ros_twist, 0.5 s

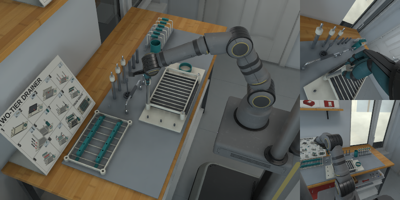R 521 47 199, 0 1 -100, 37 -93 -1, 16, tips 14 24 104, 20 53 105, 4 53 105. Base. Camera 156 947 1141, 25 -63 -74, -93 -37 0

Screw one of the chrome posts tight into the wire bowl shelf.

twist: {linear: {x: 0.001, y: 0.000, z: -0.001}, angular: {x: 0.01, y: 0.00, z: -0.64}}
gripper: {position: 0.022}
thumb: {thumb_x: -0.003, thumb_y: -0.038, thumb_z: 0.012}
index: {index_x: 0.003, index_y: 0.027, index_z: 0.008}
middle: {middle_x: -0.001, middle_y: 0.028, middle_z: 0.009}
cmd_vel: {linear: {x: 0.000, y: 0.000}, angular: {z: 0.000}}
